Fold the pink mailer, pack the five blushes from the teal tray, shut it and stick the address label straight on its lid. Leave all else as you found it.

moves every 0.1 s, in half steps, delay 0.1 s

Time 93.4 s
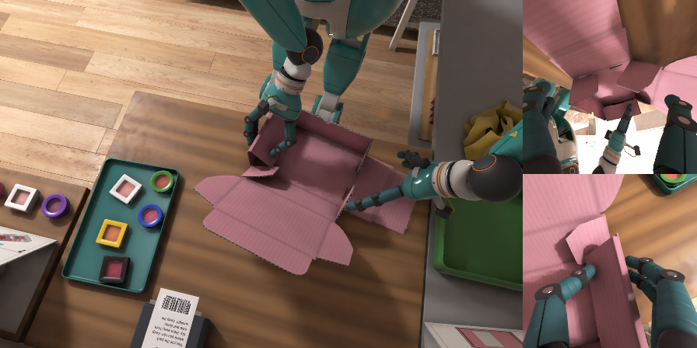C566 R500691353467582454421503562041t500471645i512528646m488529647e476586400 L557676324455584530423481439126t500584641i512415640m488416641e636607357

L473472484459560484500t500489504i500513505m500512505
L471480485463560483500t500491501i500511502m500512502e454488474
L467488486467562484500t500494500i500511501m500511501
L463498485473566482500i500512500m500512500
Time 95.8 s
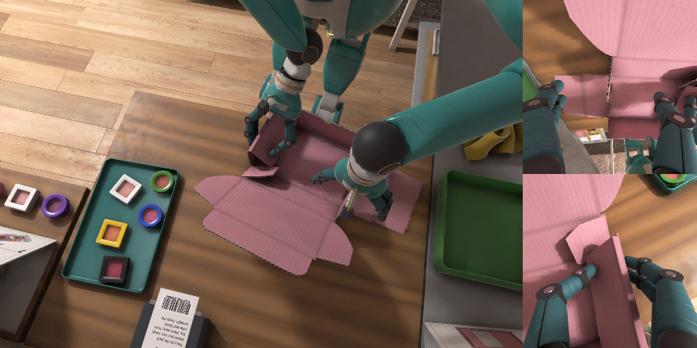C566 R500691353467582454421503562038t500471645i512526646m488528646e476586400 L541674317503600506412500547126t500574646i512427647m488427647e607608344

Rt500502500i500500501m500498500 L500504500t500494500i500506500m500506500
Rt500501500i500501501 L500512500t500488500i500512500m500512500
L500520502t500489500i500512500m500511500
Rm500499500 L503524503t500491499i500511499m500511499
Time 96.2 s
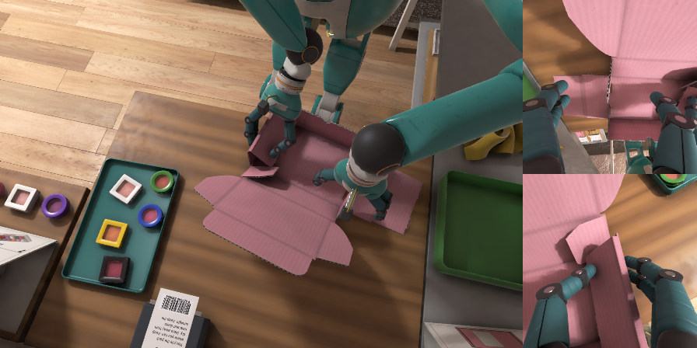C566 R500691353467582454421503562039t500471646i512526646m488528647e476586400 L541675317503600506412500547113t500566646i512436647m488436647e607608344

L503526503t500494500i500511500m500511500
Rt500501500i500501500 L502526501500498500500t500495500i500512500m500511500
L500524502t500494500i500512500m500512500
Rt500500499 L500524502t500493500i500512500m500512500
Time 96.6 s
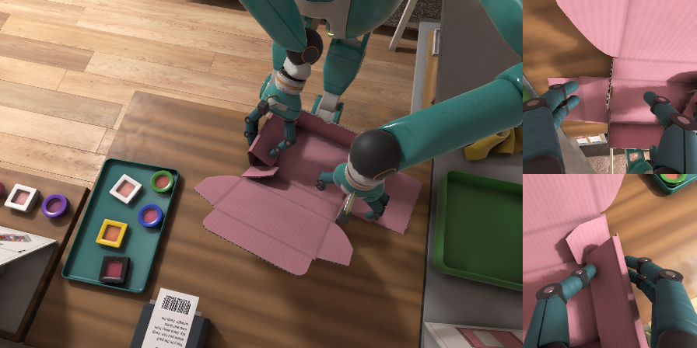C566 R500691353467582454421503562039t500471646i512527646m488528647e476586400 L542681317503600506411500546091t500557646i512450647m488449647e607610344

L501524504t500492500i500512500m500512500
L502524501t500492500i500512500m500512500e500504500
Rt500501500m500498499 L500520502t500491500i500512500m500512500
Rt500503500i500498500m500496499 L500510500t500491500i500512500m500512500
